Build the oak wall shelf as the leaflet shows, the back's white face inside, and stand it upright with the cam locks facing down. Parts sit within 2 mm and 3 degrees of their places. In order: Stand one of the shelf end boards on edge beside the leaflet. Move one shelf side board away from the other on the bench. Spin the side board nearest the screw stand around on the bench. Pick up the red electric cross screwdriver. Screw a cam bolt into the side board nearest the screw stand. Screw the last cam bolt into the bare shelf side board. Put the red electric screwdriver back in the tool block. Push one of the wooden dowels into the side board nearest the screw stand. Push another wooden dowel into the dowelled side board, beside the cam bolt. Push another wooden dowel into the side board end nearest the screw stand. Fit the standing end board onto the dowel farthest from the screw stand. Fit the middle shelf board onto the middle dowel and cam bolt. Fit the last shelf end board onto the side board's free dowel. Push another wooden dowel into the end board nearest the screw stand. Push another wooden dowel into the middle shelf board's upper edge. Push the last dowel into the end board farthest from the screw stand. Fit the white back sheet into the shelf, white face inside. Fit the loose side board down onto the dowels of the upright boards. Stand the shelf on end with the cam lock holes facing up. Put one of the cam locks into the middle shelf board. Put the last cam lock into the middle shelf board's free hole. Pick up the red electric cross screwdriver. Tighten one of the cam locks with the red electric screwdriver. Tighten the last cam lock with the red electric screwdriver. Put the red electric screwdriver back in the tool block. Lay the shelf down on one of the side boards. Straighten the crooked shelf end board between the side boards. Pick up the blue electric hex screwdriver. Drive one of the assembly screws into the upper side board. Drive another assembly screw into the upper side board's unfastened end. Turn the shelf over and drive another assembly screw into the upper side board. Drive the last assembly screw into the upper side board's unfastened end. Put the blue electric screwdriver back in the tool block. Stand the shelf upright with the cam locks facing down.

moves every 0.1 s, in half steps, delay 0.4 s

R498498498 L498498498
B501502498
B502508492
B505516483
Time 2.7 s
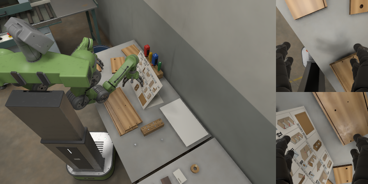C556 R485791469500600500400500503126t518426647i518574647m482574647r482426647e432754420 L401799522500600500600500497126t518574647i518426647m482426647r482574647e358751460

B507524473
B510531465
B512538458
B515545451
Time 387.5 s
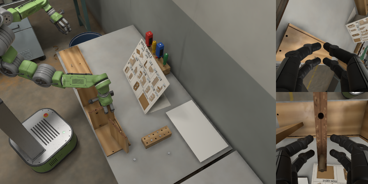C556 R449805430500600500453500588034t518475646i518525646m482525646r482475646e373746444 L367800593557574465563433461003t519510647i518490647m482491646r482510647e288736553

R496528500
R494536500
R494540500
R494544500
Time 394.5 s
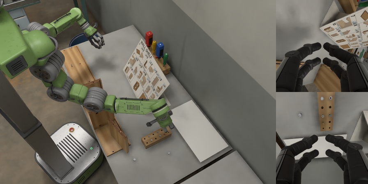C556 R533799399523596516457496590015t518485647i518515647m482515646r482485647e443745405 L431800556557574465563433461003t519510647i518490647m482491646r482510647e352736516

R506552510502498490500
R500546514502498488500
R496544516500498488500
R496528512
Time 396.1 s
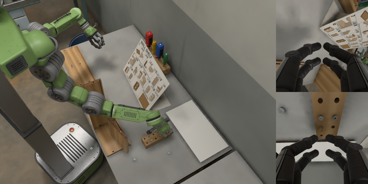C556 R537825405538591519454501589015t518485647i518515647m482515646r482485647e438755407 L431800556557574465563433461003t519510647i518490647m482491646r482510647e352736516

R498528500
R500518500
R498512500
R498504500
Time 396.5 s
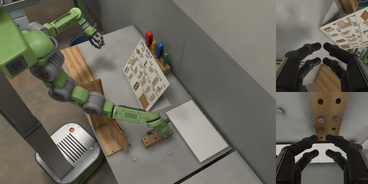C556 R537829405537591520454500589015t518485647i518515647m482515646r482485647e439756407 L431800556557574465563433461003t519510647i518490647m482491646r482510647e352736516

hold
R496500500
hold
Rt500501500
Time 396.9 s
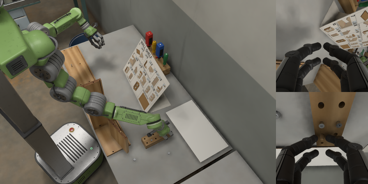C556 R538833405537591520454500589015t518485647i518515647m482515646r482485647e441756407 L431800556557574465563433461003t519510647i518490647m482491646r482510647e352736516

Rt500504498i500495498m500495498r500505498
R498498500
Rt500503499
R498496500i500498500
hold
Rt500501500m500499500r500501500
hold
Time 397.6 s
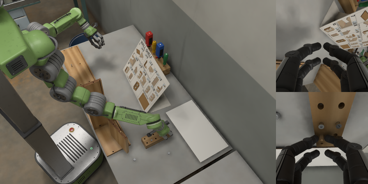C556 R537833405537591520454500589009t518487646i518512645m482512645r482488645e441756407 L431800556557574465563433461003t519510647i518490647m482491646r482510647e352736516

Ri500498499r500501500
Rt500502499m500499500r500501500
hold
hold
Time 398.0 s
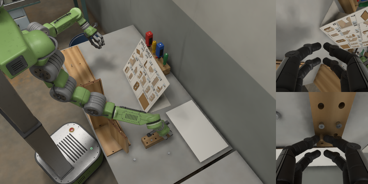C556 R537833405537591520454500589006t518488646i518511645m482510645r482490645e441756407 L431800556557574465563433461003t519510647i518490647m482491646r482510647e352736516

Rt500501500i500498500
hold
hold
Rt500502499m500499500r500501500
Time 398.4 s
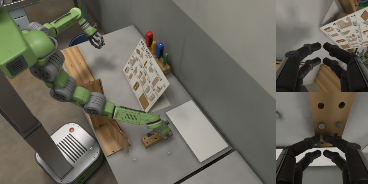C556 R538833405537591520454500589006t518489645i518510645m482509645r482491645e441756407 L431800556557574465563433461003t519510647i518490647m482491646r482510647e352736516

hold
hold
Rt500502500i500497499
hold
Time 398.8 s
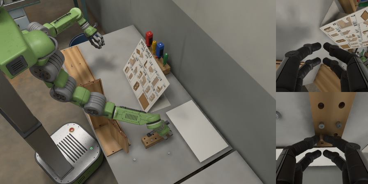C556 R538833405537591520454500589006t518489646i518510646m482509645r482491645e441756407 L431800556557574465563433461003t519510647i518490647m482491646r482510647e352736516

hold
Rm500499500r500501500
hold
Rt500503499
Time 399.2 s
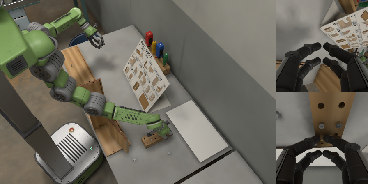C556 R538833405537591520454500589005t518489646i518510646m482508645r482492645e441756407 L431800556557574465563433461003t519510647i518490647m482491646r482510647e352736516

Ri500496499
hold
hold
R498486500
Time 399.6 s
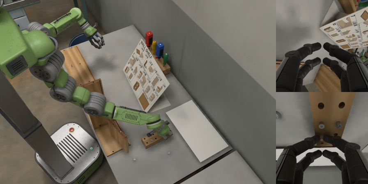C556 R538833405537591520454500589005t518489646i518510646m482508645r482492645e441756407 L431800556557574465563433461003t519510647i518490647m482491646r482510647e352736516

R498474500
R496468500
R496464502
R496448510500498496500
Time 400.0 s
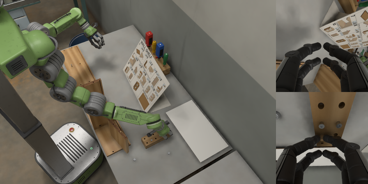C556 R537833405537591520454500589005t518490646i518510646m482508645r482492645e441756407 L431800556557574465563433461003t519510647i518490647m482491646r482510647e352736516

R494432522498492492500
R490420542498486490500
R487412558496482486500
R485410564496480484500
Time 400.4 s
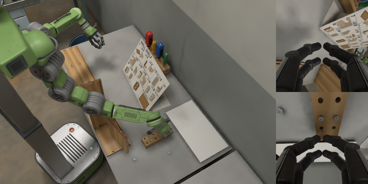C556 R538825406538590520454500589005t518490646i518510646m482508645r482492645e439756407 L431800556557574465563433461003t519510647i518490647m482491646r482510647e352736516

R485412568496480484500
R487420564498480484500
R489430556498482486500
R490446546498486490500
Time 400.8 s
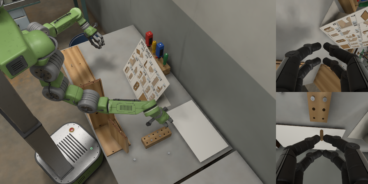C556 R536808415544587521445507583005t518490646i518510646m482508645r482492645e433755410 L431800556557574465563433461003t519510647i518490647m482491646r482510647e352736516

R490456538498490492500
R488450546500488490500
R485440556498486490500
R485444552498486490500
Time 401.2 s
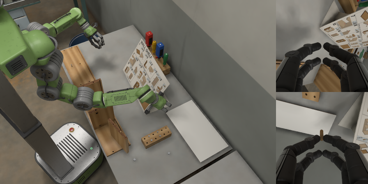C556 R533792429550583525436516575005t518490646i518510646m482508645r482492645e426754414 L431800556557574465563433461003t519510647i518490647m482491646r482510647e352736516

R486456542498490492500
R486456544500490492500
R486454548500488492500
R485452550498488492500
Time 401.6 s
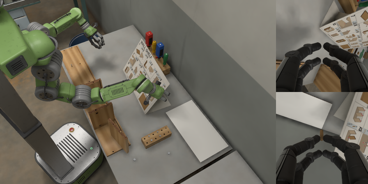C556 R531781439553580528431522569005t518490646i518510646m482508645r482492645e424753416 L431800556557574465563433461003t519510647i518490647m482491646r482510647e352736516

R484456548498490492500
R484460546498492492500
R482460548498490492500
R475452562498488492500
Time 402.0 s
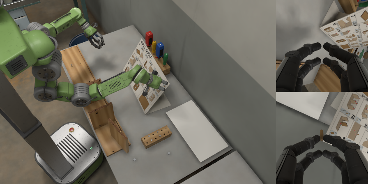C556 R529771449556577532427527563005t518490646i518510646m482508645r482492645e423752418 L431800556557574465563433461003t519510647i518490647m482491646r482510647e352736516

R469446574498488490500
R469452570500490490500
R473462560500492494500
R475470552500492496500
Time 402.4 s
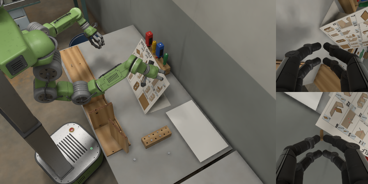C556 R525762460558574534425533557005t518490646i518510646m482508645r482492645e422751420 L431800556557574465563433461003t519510647i518490647m482491646r482510647e352736516

R473472550498492496500
R461470564500494494500
R447468579500494494500
R437470583500494496500
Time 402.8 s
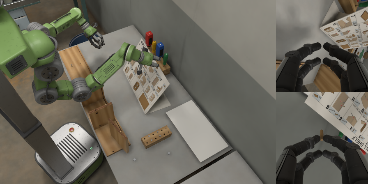C556 R519753475560571537423538551005t518490646i518510646m482508645r482492645e421749424 L431800556557574465563433461003t519510647i518490647m482491646r482510647e352736516

R437474575500496498500
R458486544
R486494514500498500500
hold
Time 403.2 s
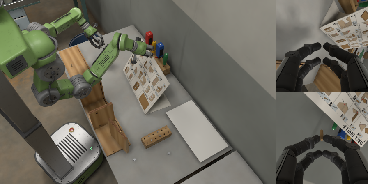C556 R510747490561569540422541548005t518490646i518510646m482508645r482492645e420747428 L431800556557574465563433461003t519510647i518490647m482491646r482510647e352736516

hold
hold
hold
hold
